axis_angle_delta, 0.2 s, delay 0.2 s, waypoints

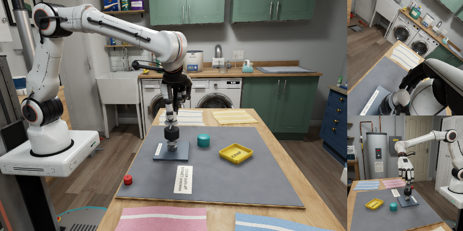R 585 34 1047, -1 1 -100, 1 100 1, 40, tips 21 35 177, 34 96 179, 8 96 178, -14 61 79, -31 60 72. Camera 698 -741 1331, -12 93 -35, 99 12 -3

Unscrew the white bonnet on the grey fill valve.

position: 0.0 -0.1 0.0; rotation: 0.00 0.00 -1.00 39.7; gripper: 5.2; thumb: 0.0 -0.5 0.0; index: 0.0 0.8 0.0; middle: 0.0 0.8 0.0; ring: 0.0 -0.3 1.1; little: 0.1 -0.3 0.9
